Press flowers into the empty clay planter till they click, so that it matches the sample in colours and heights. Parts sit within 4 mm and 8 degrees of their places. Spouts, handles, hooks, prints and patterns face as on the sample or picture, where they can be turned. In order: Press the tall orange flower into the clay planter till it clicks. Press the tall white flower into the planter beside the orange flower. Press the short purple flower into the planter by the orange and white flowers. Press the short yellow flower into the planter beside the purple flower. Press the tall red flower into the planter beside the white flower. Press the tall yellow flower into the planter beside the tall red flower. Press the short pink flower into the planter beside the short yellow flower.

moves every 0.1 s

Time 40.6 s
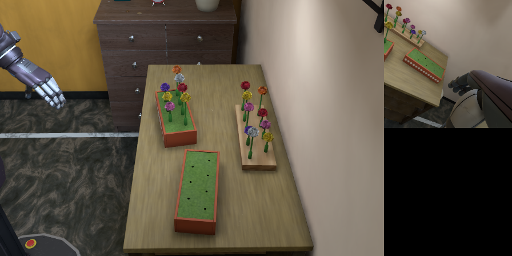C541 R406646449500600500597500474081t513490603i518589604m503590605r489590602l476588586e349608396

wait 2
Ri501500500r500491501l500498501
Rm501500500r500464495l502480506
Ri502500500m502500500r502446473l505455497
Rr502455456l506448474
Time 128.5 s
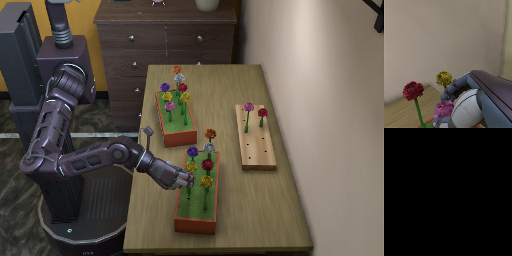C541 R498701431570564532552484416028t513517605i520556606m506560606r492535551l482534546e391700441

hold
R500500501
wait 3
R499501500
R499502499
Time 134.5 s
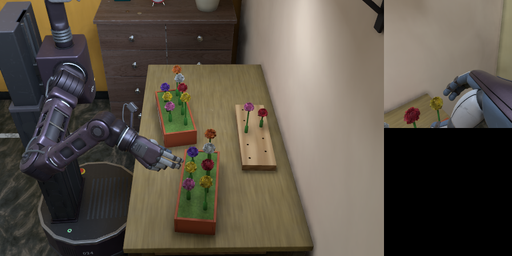C541 R489679429569566530553483417045t513510605i520568605m505568605r492533556l482533550e392696440

hold
hold
hold
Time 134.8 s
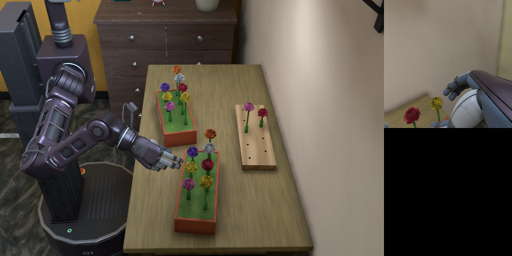C541 R489679429569566530553483417045t513510605i520568605m505568605r492533556l482533550e392696440

done
